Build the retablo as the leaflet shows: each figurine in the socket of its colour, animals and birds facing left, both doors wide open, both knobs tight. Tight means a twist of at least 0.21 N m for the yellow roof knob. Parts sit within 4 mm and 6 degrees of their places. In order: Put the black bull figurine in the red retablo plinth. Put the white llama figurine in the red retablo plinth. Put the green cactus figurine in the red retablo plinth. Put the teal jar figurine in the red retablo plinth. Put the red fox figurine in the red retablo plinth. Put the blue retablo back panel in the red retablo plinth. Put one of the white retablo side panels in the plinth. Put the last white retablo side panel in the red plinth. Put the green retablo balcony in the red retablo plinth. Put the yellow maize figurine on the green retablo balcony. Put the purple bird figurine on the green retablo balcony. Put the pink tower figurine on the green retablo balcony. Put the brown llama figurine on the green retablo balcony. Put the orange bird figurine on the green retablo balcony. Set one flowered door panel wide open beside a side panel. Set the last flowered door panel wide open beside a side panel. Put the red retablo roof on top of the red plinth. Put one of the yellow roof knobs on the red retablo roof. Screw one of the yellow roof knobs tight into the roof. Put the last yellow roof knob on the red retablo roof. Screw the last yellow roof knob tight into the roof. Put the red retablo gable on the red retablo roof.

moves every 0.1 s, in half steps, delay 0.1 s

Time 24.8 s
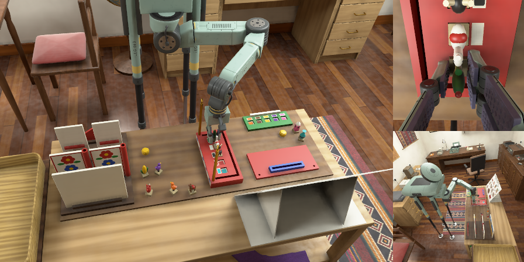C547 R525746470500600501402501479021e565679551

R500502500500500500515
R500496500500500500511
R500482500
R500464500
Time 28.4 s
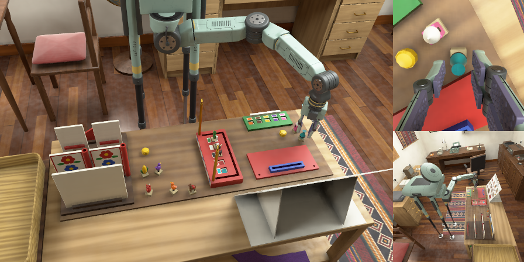C547 R617744479500600500594500465033e565676553

R500534500
R501520502
R501514502
R500506500
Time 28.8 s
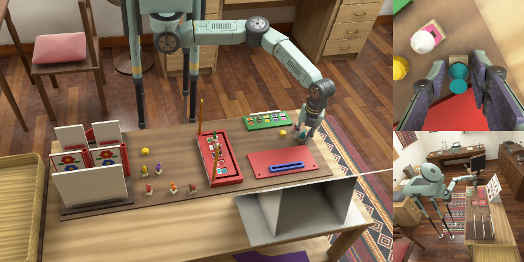C547 R617752479500600500594500465033e565680553

hold
hold
R500498500500500500468
hold
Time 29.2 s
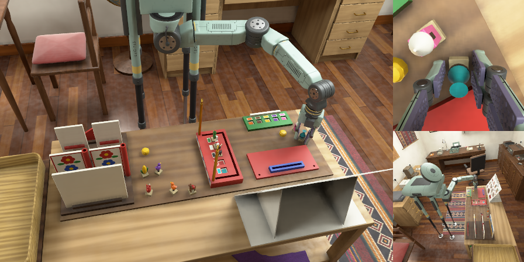C547 R617753479500600500594500465033e565680553

R500500500
hold
hold
hold
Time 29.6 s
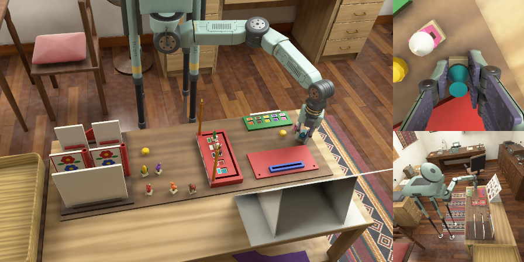C547 R617753479500600500594500465024e565680553

hold
hold
R500486500
R497470497500502500500
R482442489500508500500e497474503
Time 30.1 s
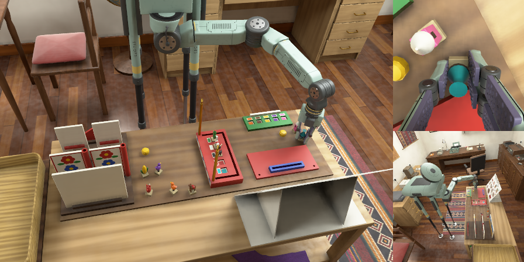C547 R617751479500600500594500465023e565679553

R461428479500514500500e497468503
R435434465500522500500
R414458453503528501500
R399480443503534501500
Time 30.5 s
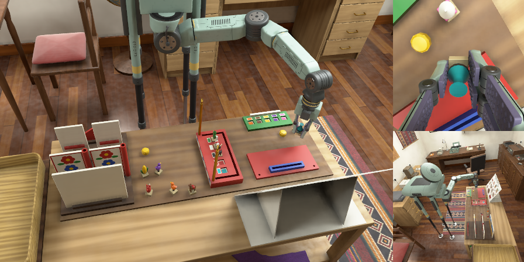C547 R607738474500600500589499454023e564673554

R396494442501536502500
R395498440498536501500
R395500440498536501500
R394502441501536502500
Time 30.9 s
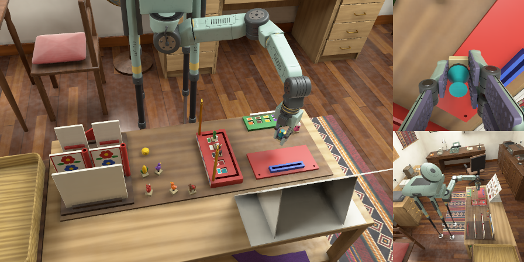C547 R585737462501600500574499433023e564670550

R396502442501536502500
R393500439501536502500
R394500441500536500500
R394500441500536500500
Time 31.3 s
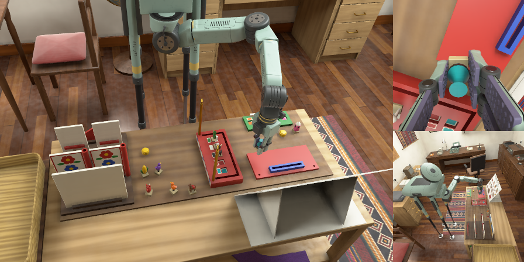C547 R560737448500600501552500414023e562668538

R396500442498536501500e487506437
R399498443499536503500e485508436
R409502450500532500500e483510438
R430506460500524500500e485510450
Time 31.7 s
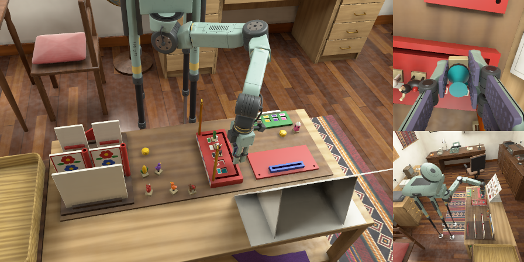C547 R542737438500600500531500405023e560669528

R451514474500516500500e488508466
R477522487
R492526496
R500520500
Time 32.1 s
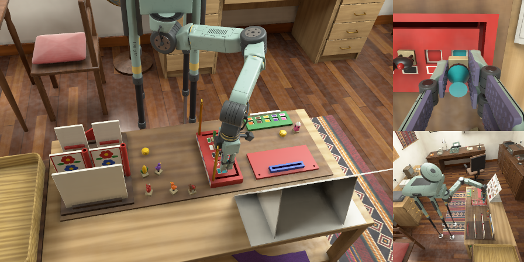C547 R533741433501600500522500402023e557672519

hold
hold
hold
R500502500500502500500
R502506499
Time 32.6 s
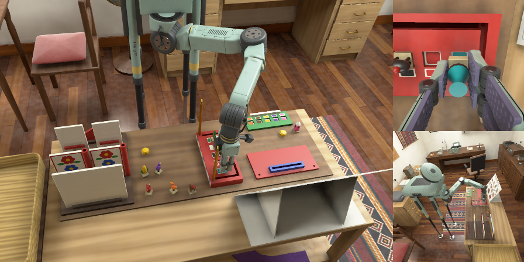C547 R533742433501600500522500402023e557672519

R502510499499502503500
R501512497
R501512497
R500512500
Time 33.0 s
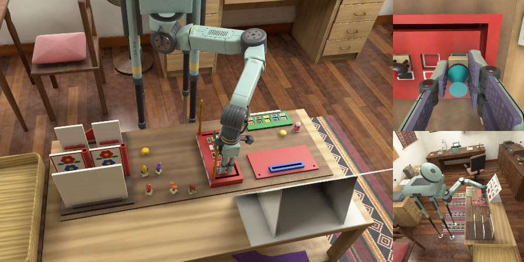C547 R533744433499600500521500402023e558674520

R500512500
R500510500
R500510500
hold
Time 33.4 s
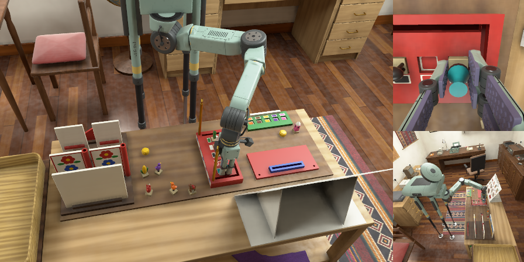C547 R533746433499600500521500402023e558675519

R500504500
hold
hold
R500500500500500500515
R500496500500500500511
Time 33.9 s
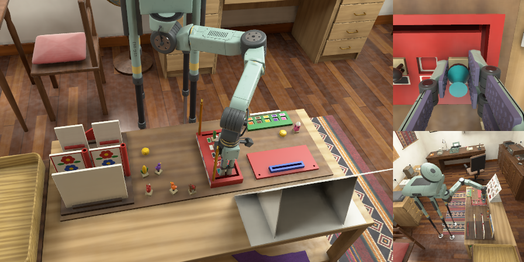C547 R533746433500600500521500402024e558675519

R500484500
R500466500
R501438502
R497418503500504500500
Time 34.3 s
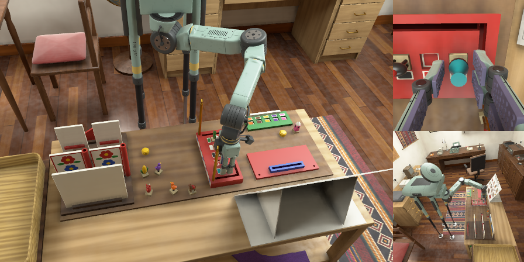C547 R533742433500600500521500402035e558673520

R482412510500518500500
R460420520501534502500
R427448522501556502500
R403472518500574500500
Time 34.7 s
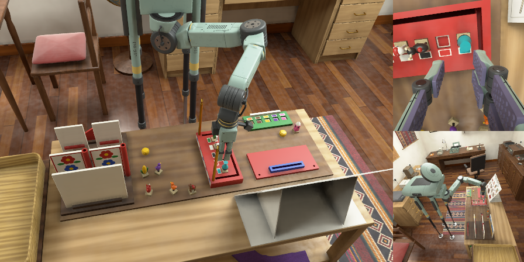C547 R528725436499600499504499400035e556665522

R388492500500584500500
R380498483500592500500e473514433
R381502466502592499500e464520417
R388500456500590500500
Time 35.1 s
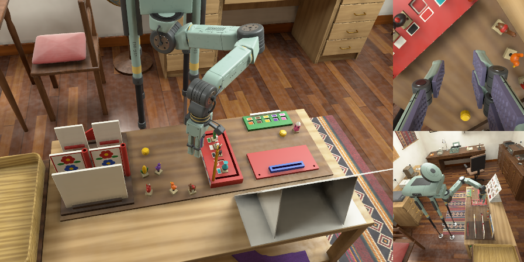C547 R504723435499600500444499417035e553664514

R394500447500588500500
R395500440498590501500
R400508435498590501500
R405518433498588501500
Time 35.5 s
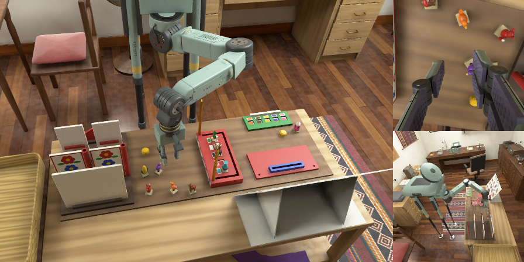C547 R480723422499600500403499475035e538669491

R420542438498574501500
R441560450498556501500
R466560469498534501500
R487544486498516501500
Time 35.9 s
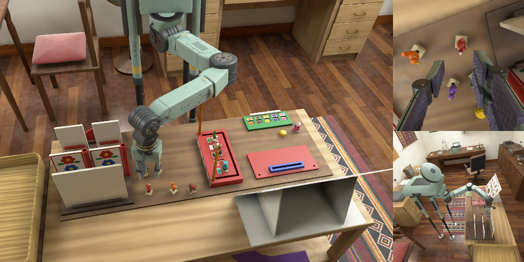C547 R467732412499600501401499515035e527674481

R499522496
hold
hold
R502500499
hold
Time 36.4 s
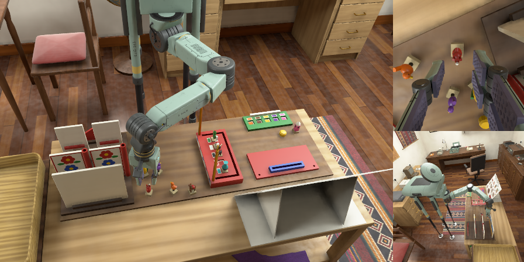C547 R466736411499600500402499519035e526677479

hold
hold
R502500499
hold
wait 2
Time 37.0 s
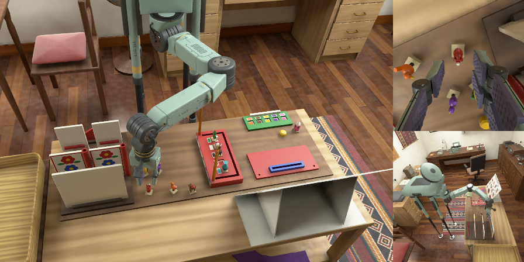C547 R466736411499600500402499519035e526677479

R500526500502502499500
R500550500501504497500
R500564500
R501560502
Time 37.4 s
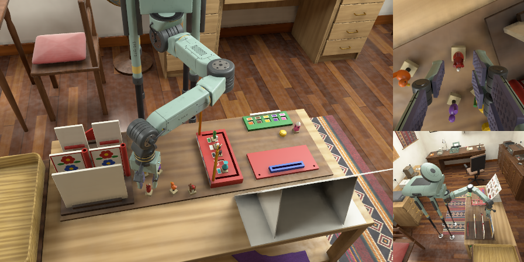C547 R466742411500600501402500520035e525679479

R501548502
R500536500
R500522500
R500514500
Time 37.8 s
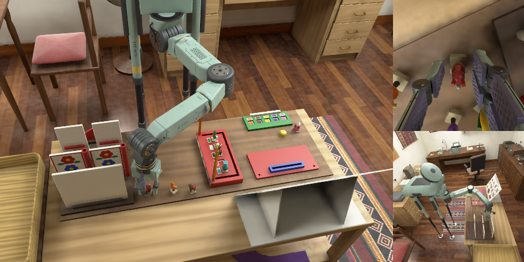C547 R466752411500600501402500520035e526684478

R500506500
hold
hold
R500498500500500500466
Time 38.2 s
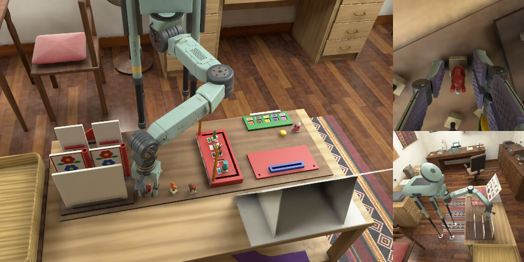C547 R466753411500600500402500520035e526685478

hold
R500500500
hold
hold
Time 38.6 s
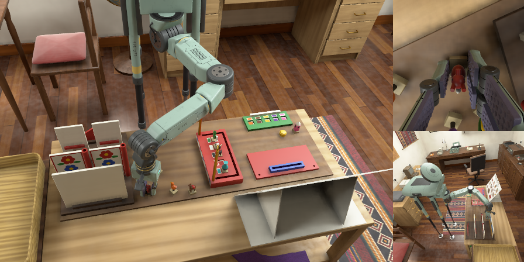C547 R466753411500600500402500520022e526685478

hold
hold
hold
R502486499
R504468501500504500500
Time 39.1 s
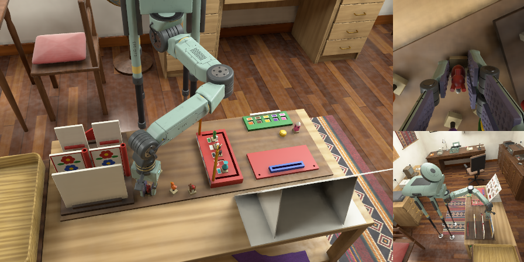C547 R466753411500600500402500520021e526685478

R515438508500518500500
R529420518500536500500
R549420528501560502500e541470535
R567438536503582501500e554482547
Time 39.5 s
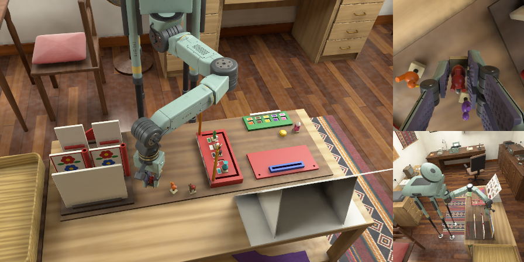C547 R471739413500600500408501538021e528679481

R576468544502592499500e558494552
R579486547502598499500e560502558
R578498550502598499500e558514560
R578502550502600499500e555512564
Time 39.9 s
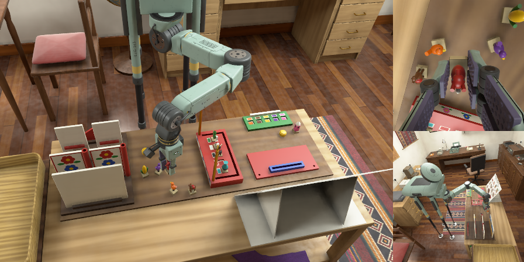C547 R486733422500600500450500587021e540677492

R578502550502598499500e552512567
R577502548502598499500
R578500543503598501500
R582500542503598501500
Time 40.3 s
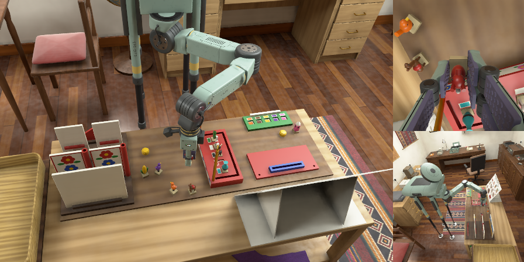C547 R502733432500600500519500598021e551680506

R584500537500598500500
R585500533500598500500
R584500524502596499500
R580504517502590499500
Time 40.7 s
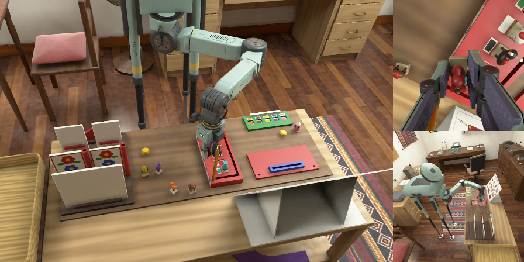C547 R520733440499600500578500563021e559682519

R563518510500570500500
R542534505499546498500
R520540502499524498500
R506536500
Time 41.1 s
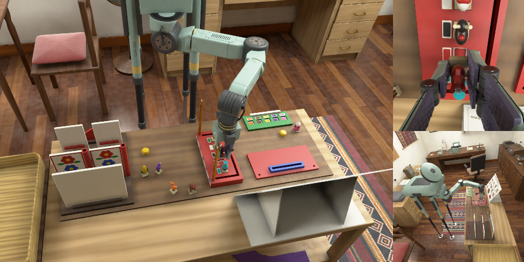C547 R532738442500600500597500523021e561685526

R500520500
R500508500
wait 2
R500502500
R498506501
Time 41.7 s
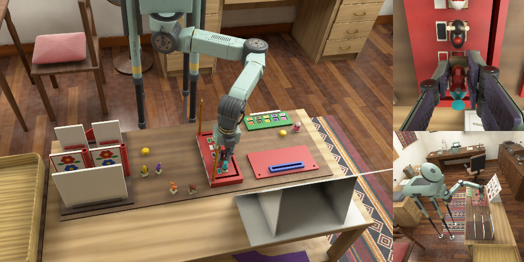C547 R532741442500600500598500522021e562687527

R498512501
R498512501
R500512500
R500510500
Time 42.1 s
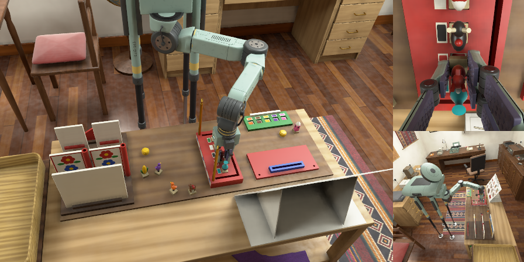C547 R531744442500600500598500522021e562689527

R500512500
R500512500
R501512502
R501512502
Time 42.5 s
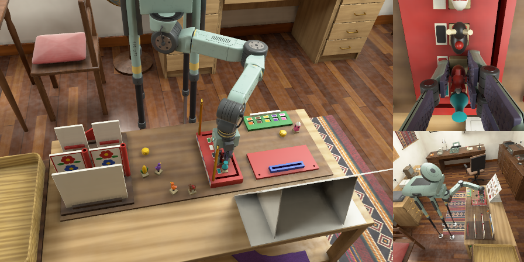C547 R531746442500600500598500522021e562689527

hold
hold
R500502500500500500514
R500496500500500500511
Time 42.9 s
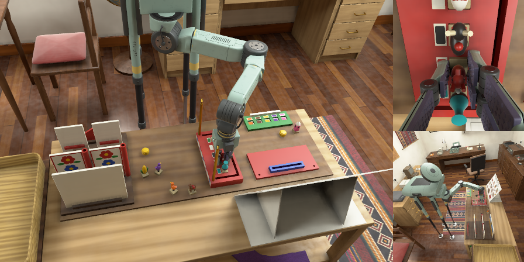C547 R531746442500600500598500522022e562690527

R500484500
R500466500
R500438500
R495416497500498500500e497466492
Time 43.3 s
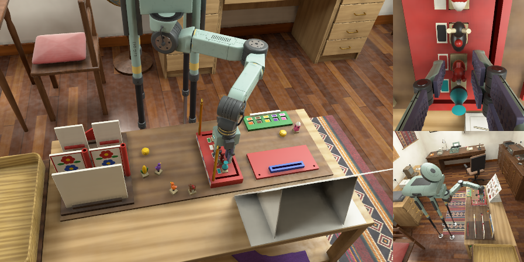C547 R532742442500600500598500522033e562688527

R478400492500492500500e490456478
R456398483501486502500e481424468
R432404474503476501500e470410455
R415402467502468499500e462418443
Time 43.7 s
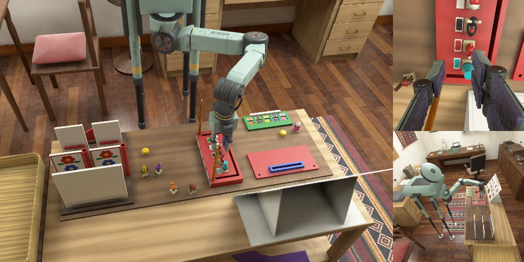C547 R526721440500600500596500529033e560678524

R401408464502464499500e452430432
R397420463503464501500
R394440460501462502500
R389460457501460502500
